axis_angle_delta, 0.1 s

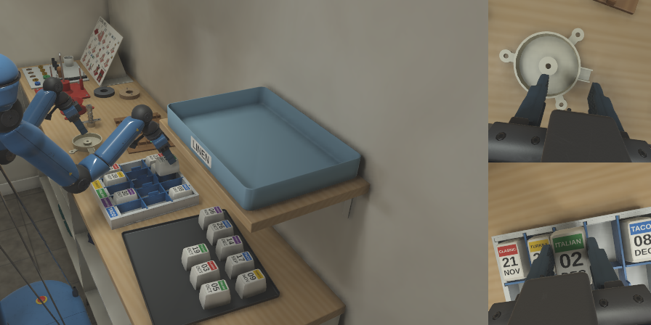R 627 -56 134, 43 0 -90, -1 -100 0, 46. L 398 349 112, 39 0 -92, 0 -100 0, 55. Base. Camera 21 -1544 1141, 45 71 -54, 86 -51 6

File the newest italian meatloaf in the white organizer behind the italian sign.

right position: 0.0 0.0 -1.6; rotation: 0.00 0.03 1.00 0.3; gripper: 4.4
left position: 0.0 0.0 0.0
